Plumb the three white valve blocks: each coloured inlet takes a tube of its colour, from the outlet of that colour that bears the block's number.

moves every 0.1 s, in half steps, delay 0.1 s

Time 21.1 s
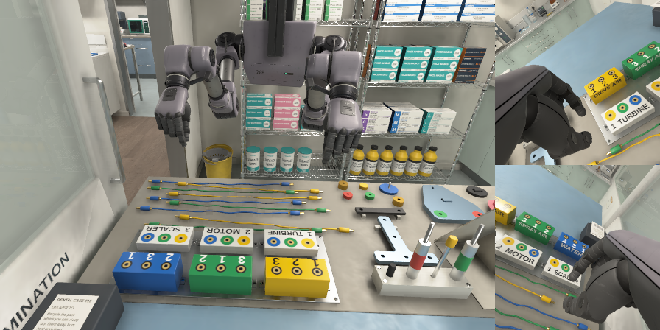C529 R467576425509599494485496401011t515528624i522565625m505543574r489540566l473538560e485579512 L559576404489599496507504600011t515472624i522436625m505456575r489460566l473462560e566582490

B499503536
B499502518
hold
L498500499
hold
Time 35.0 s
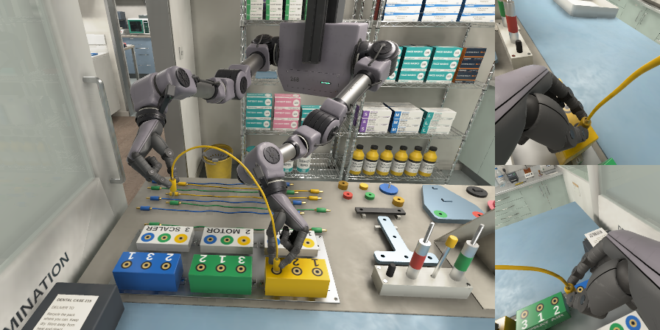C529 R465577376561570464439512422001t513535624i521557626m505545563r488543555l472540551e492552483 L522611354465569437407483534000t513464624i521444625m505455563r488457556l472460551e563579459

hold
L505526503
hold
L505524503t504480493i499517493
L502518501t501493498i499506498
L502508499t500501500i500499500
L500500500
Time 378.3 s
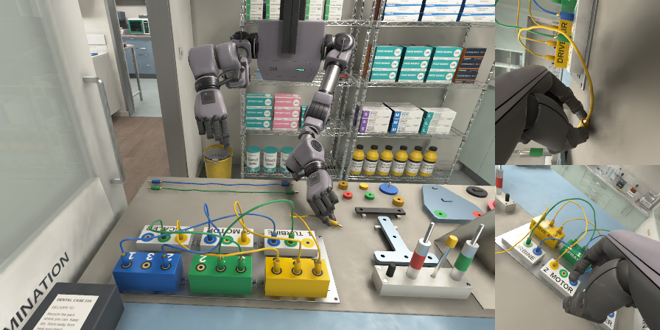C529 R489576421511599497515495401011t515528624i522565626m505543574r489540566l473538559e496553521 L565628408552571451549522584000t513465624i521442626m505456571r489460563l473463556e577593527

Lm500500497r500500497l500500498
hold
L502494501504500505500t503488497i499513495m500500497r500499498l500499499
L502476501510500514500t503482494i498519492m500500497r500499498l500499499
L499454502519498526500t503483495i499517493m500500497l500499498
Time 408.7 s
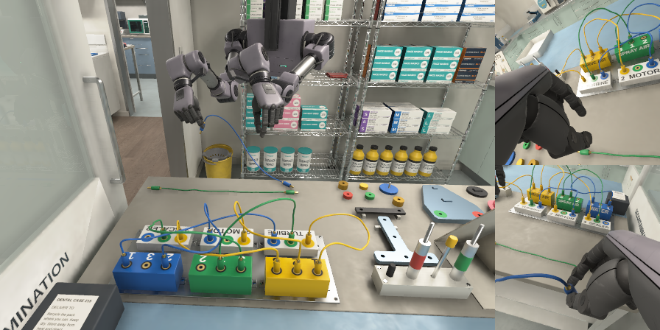C529 R465589489543590498487505401001t513534624i521556626m505545563r488543556l472540551e482582575 L517579448496599490461507592011t515472624i522436626m505456574r489460566l473462559e539574538

L540576518493546475500
L541574520491546475500
L539574521491546474500
L539576521493546473500
L538576519493546475500
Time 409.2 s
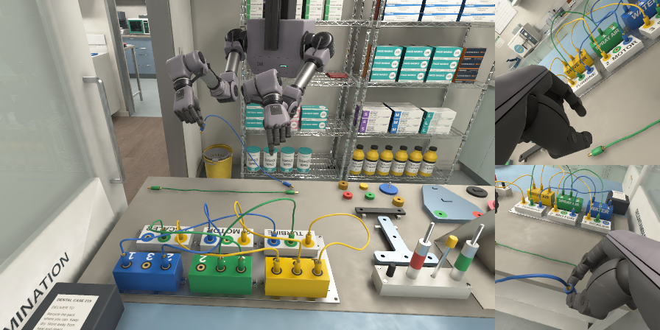C529 R465589489543590498487505401001t513534624i521556626m505545563r488543556l472540551e482582575 L527597452512598482501518598011t515472624i522436626m505456574r489460566l473462559e547594550

L540576518493548475500
L538570519493544475500
L536566517494540477500
L526552514495532483500
L519534509497522488500
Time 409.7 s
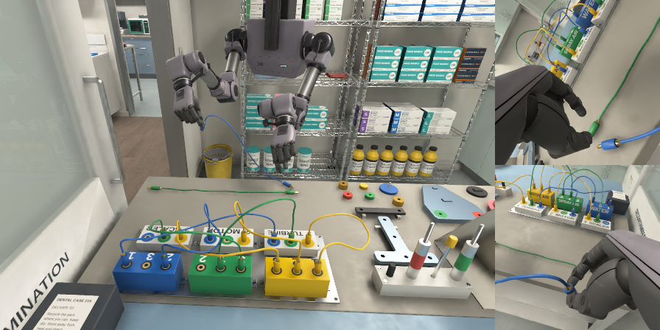C529 R465589489543590498487505401001t513534624i521556626m505545563r488543556l472540551e482582575 L537615456524592469543518588011t515472624i522436626m505456574r489460566l473462559e560608561

L507516504
hold
L500500500
hold
hold
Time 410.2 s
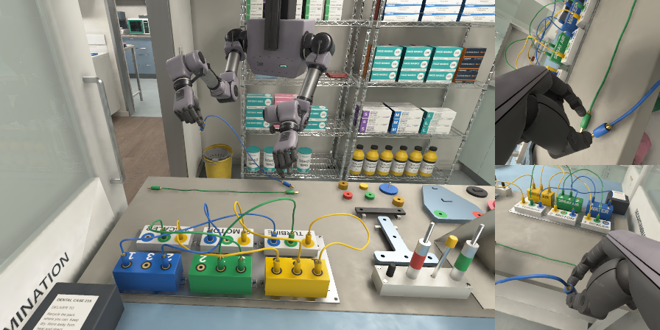C529 R465589489543590498487505401001t513534624i521556626m505545563r488543556l472540551e482582575 L539619458525590466553517583011t515472624i522436626m505456574r489460566l473462559e563611563

L500504500495500497500
L498510501491500490500
L497516503486500485500
Rt503509498 L495518505482500480500
L497522505480502479500
L497526505480502479500
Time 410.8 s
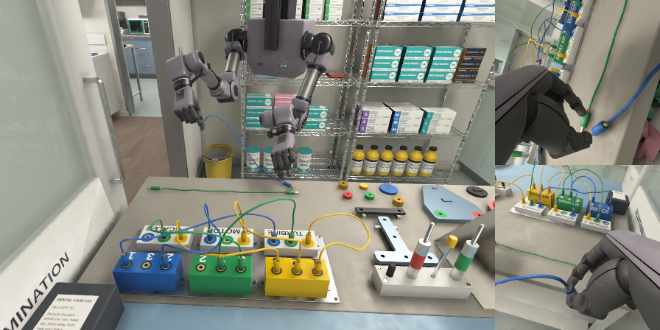C529 R465589489543590498487505401002t513534624i521556626m505545563r488543556l472540551e482582575 L539622458534584458554519582011t515472624i522436626m505456574r489460566l473462559e562612568

L499528502481500482500
L499528502484500486500
L498524501491500490500
L498516501495500495500
hold
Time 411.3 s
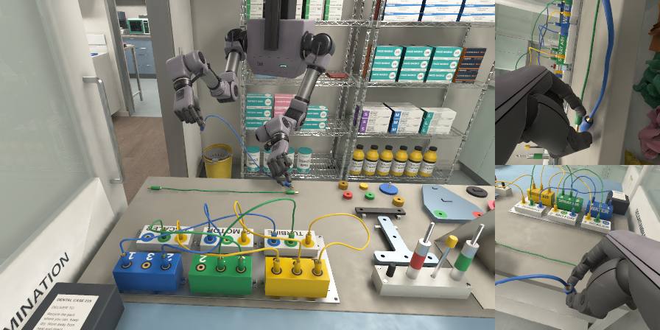C529 R465589489543590498487505401002t513534624i521556626m505545563r488543556l472540551e482582575 L539628458545571447558522579011t514472624i522436626m505456574r489460566l473462559e562614575

hold
hold
L500506500t502497500i499504500
Lt502495500i499505500
L502506499i499505500
Lt503495500i500506500
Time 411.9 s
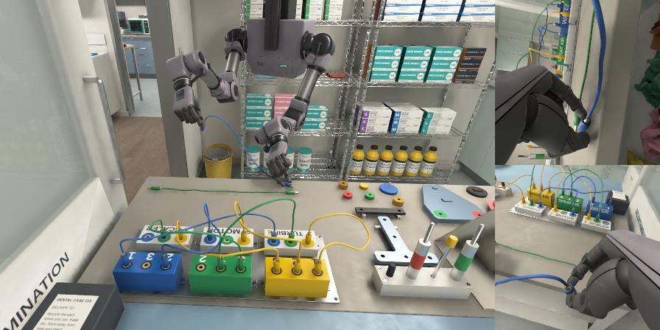C529 R465589489543590498487505401002t513534624i521556626m505545563r488543556l472540551e482582575 L539628458546570446558523578007t512470624i522439626m505456574r489460566l473462559e561614575

Lt503495500i500506500
Li499506500
Lt502499500i500503499
Lt502495498i499506497m500500499r500500499l500500499
L502504501502500499500t503492497i500508496m500500497r500500497l500500497
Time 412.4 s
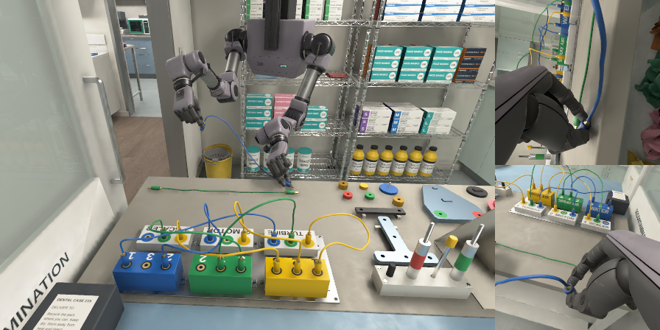C529 R465589489543590498487505401002t513534624i521556626m505545563r488543556l472540551e482582575 L539628458546570445558523578002t513467625i521443626m505456574r489460566l473462559e562615575

Lt503492498
Li499509497m500500497r500500497
Lm500500497r500500497l500500498
hold
Lm500500497r500500497l500500498
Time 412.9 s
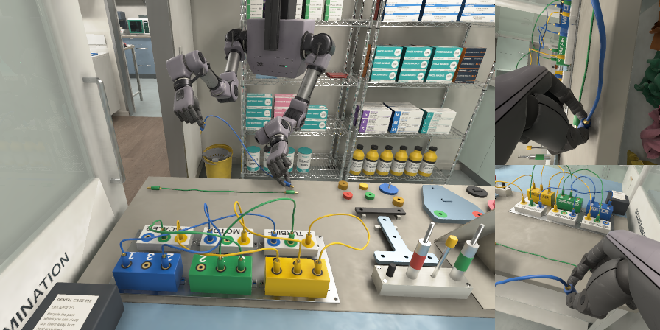C529 R465589489543590498487505401002t513534624i521556626m505545563r488543556l472540551e482582575 L539628458546570446558523578001t513466624i521444626m505456570r489460561l473462556e562615575

hold
L501496502503500503500t502489497i499513495m500500497r500499498l500499498
R499498502500502500500t503508498i499492497 L501484502509500510500t502485495i498517493m500500497r500499498
R497494503500504500500 L500464500520500519500t502487496i499514494m500500497l500499498
R495488504500506500500 L496444501531500529500t503488496i499512495m500499497r500499498
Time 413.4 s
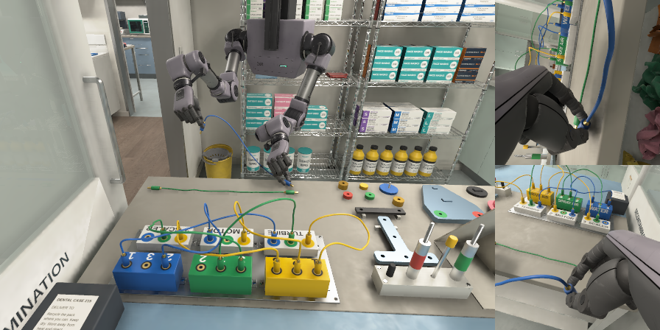C529 R465589489543590498486505401002t513534624i521556626m505545563r488543556l472540551e482582575 L539627458542575449557522579000t512466624i521445625m505456566r488459558l473462553e561614574

R492486502500508500500m500500501 L491430505537498538500t504487496i499513495l500499499
R493484504500510500500 L485422506539496543500t505485495i499514494r500499499l500499499
R493484506500510500500r500500501l500500501 L478416504535488544500t505484495i499515494r500499499
R493484506500510500500i499493497 L466406497531478545500l500499499
R491486505500508500500 L454400492524466543500
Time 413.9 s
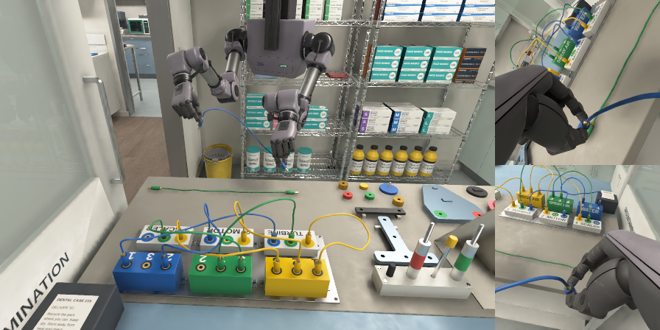C529 R463585490543590494478504403002t513534624i521556626m505545564r488543557l472540551e483582575 L534609460513596475546516587000t512465624i521445626m505455563r488457556l472460551e560608560

R489484505500508500500t502507498 L447396488517456539500t505486496i499514494
R489484507500510500500 L443398489512452536500t505488497i499513495
R491484506500510500500 L442396487509450535500t505486496i499514494
R493484506500510500500 L442396487509450535500t505484495i499516493
R493484504500508500500 L442396487511450534500
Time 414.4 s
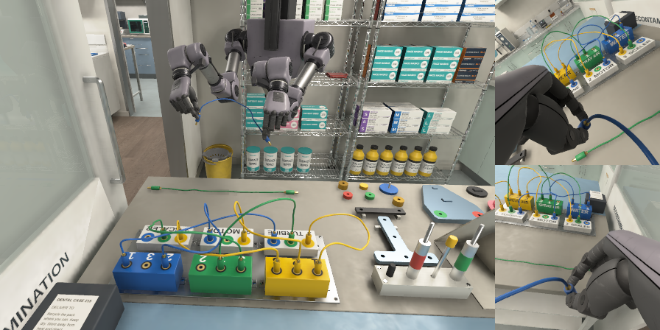C529 R461581492542590491470504405002t513534624i521556625m505545564r488543557l472540552e483582575 L520583458486598488503513599001t512466624i521445626m505455563r488457556l472460551e547593547

R493484504500508500500 L442398487511450534500
R491484506500508500500 L443400489509452535500
R493486506500508500500 L447408489508456531500
R495490504502508499500 L459428493507464525500
R496494501 L476456494504478515500
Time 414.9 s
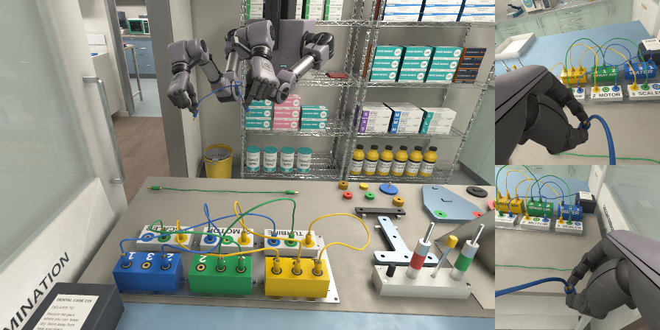C529 R458577493541590488463504407002t513534624i521556625m505545564r488543557l472540552e483582575 L505558454464592486461499592000t512466624i521445626m505455563r488457556l472460551e535571540

R499496502
L498496501501498502500t505487496i499513495
Lt504491498i499508497m500500499
L500500500t504493498i500507497m500499500
Lm500500501r500500501l500500501
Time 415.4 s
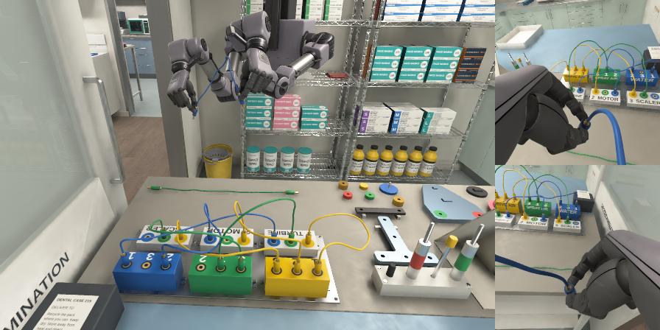C529 R458576493541590488462505408002t513534624i521556625m505545564r488543557l472540552e483581574 L502554454460590484455496589001t513466624i521445626m505455563r488457556l472460551e533565539

hold
R499500498 L499502498
L499502496
R499500498
hold
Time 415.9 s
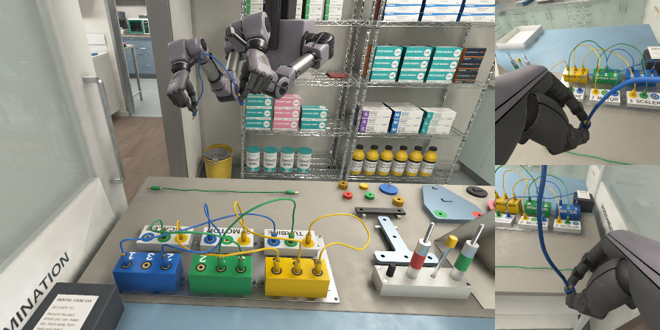C529 R458576493541590488462505408002t513534624i521556625m505545564r488543557l472540552e483581574 L502554454460590484455496589002t513466624i521444626m505455564r488457557l472460552e533565538

hold
hold
B504502499
B510506496
Lt501492498r500501501l500501500 B520512493
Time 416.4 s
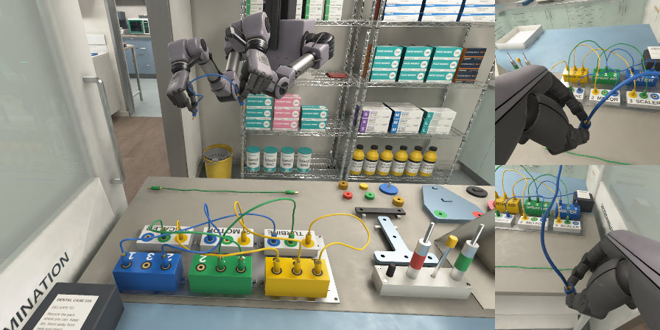C529 R458577492541590488462505408002t513534624i521556625m505545564r488543557l472540552e483581574 L502554453460590484455496589002t514466624i521444626m505455564r488457557l472460552e533565538

B529517490
B537522487
B543525485
B550529482
B555532481
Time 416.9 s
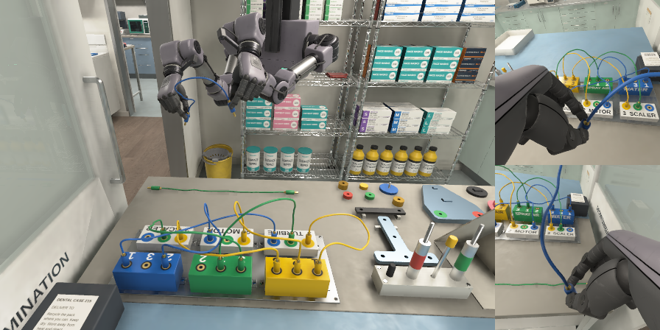C529 R453576476541590486458505409002t513534624i521556625m505545564r488543557l472540552e482581559 L495554435460590486459496591002t513466624i521444626m505455564r488458557l472461552e530565521

B560535479
B562536478
B564536477
B563536478
B560535479
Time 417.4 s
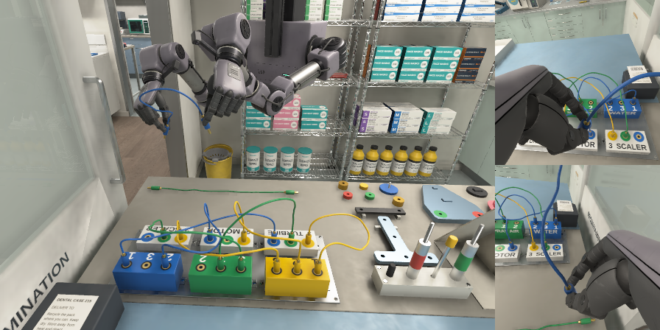C529 R442576447539590483451505413002t513534624i521556625m505545564r488543557l472540552e477581529 L481554403459590489466496594002t513466624i521444626m505455564r488458557l472461552e523565487

B558534479
B554531481
B548527483
B542524485
B534520488
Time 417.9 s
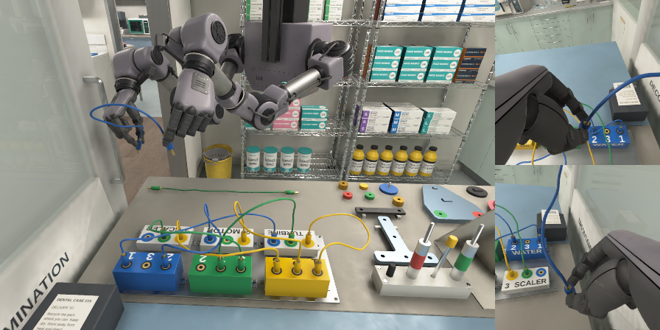C529 R430576423538590480445505417002t513534624i521556625m505545564r488543557l472540552e471581500 L466554376458590492473496596002t513466624i521444626m505455564r488458557l472461552e514565456

Rt501508498i499494498m500499501 B526515491
B517510494
B508505497
hold
hold
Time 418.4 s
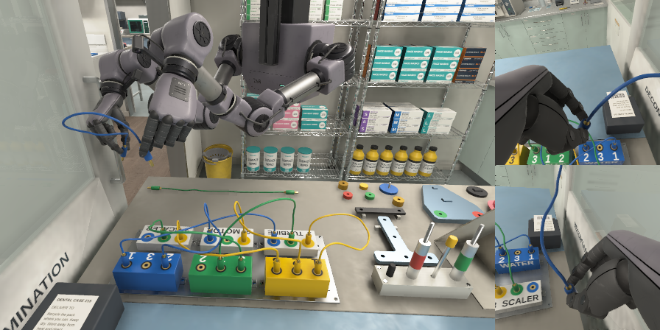C529 R426576414537590479443505418001t512534624i521556626m505544565r488543557l472540552e467581489 L461554366458590493475496597002t513466624i521444626m505455564r488458557l472461552e509565443

hold
hold
hold
hold
R495500491497506497500i499492497 L497516497499490504500t502491498
R488500480496512493500t502509497i499491497m500501499 L494534493498480509500t502490497i499509497r500499499
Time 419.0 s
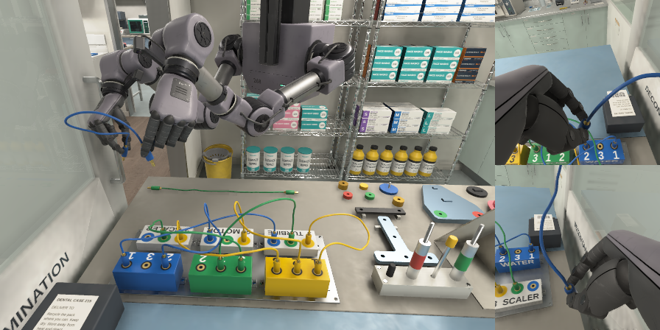C529 R426576414537590479443505418001t512534624i521556626m505544565r488543557l472540552e468581489 L461554367458590493475496597002t513466624i521444626m505455564r488458557l472461552e509565443

R481502470493518489500r500500499l500500499 L491558490495468514500m500500499l500499499
R477502463491524488500m500501498 L490570486495458518500
R476502457488526487500t503508498 L488580485495452520500t503490497i499511496r500500499
R476502457488526487500t503510497i499489496 L486580485493452521500t503492498i499510497
R475502453488528487500t504512496i499487495 L486582485494452522500
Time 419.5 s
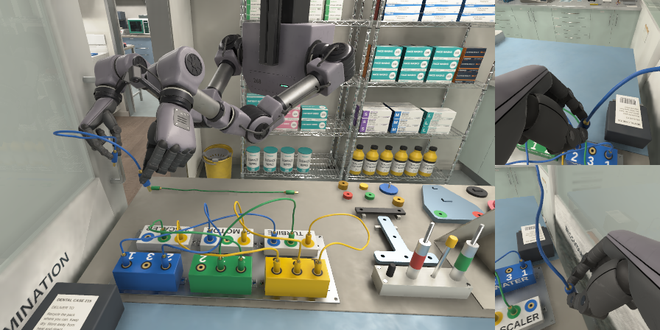C529 R422577406541585467431506428001t512535624i521556626m505545563r488543556l472540551e466579488 L458568363451584477449494586000t512465624i521444626m505455563r488457556l472460551e510573449

R477502454490528486500t504515495i499485494 L486580485494452522500
R479502454488528487500t504517495i499483493 L486586485493452521500
R478502456488526487500t504518494i498481492 L486594485495456520500
R479504462490524486500t505519493i499481491 L489594491496468516500
R480502466491522488500 L494588493498480509500
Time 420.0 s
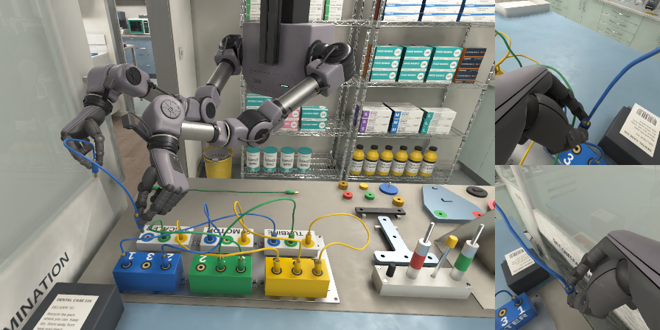C529 R416577394542576450417510445000t512535624i521556626m505545563r488543556l472540551e465575486 L455589359452573452420486559001t512466624i521444626m505455563r488457556l472460551e510578452

R487500475494516493500 L498562499t504490498i499512496
R494502485497510497500t506513496i499487495 L500538500
R498500492t505508498i499492497 L502520499
Lt503489497
hold
